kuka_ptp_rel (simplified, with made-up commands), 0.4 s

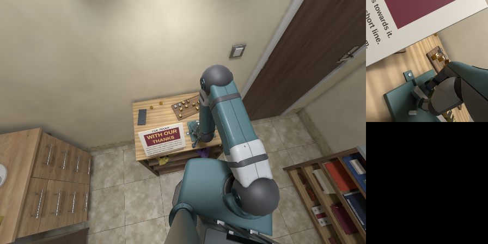R joints -30 69 125 -52 -21, 403 200 28, 16 -16 -97, 68 73 -1, 2, tips 15 34 124, 16 58 126, 6 44 72. Torso joints 879. Base. Head 14 63. Camera 1 188 950, 44 11 -89, 24 -97 0

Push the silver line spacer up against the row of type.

PTP_REL {A1 0.66, A2 -0.15, A3 0.42, A4 -0.34, A5 -1.17}
GRIP(0.0)
SET_thumb({thumb_x 0.3, thumb_y -0.7, thumb_z 0.9})
SET_index({index_x 0.5, index_y -0.9, index_z -0.4})
SET_middle({middle_x 0.0, middle_y 0.2, middle_z -2.8})
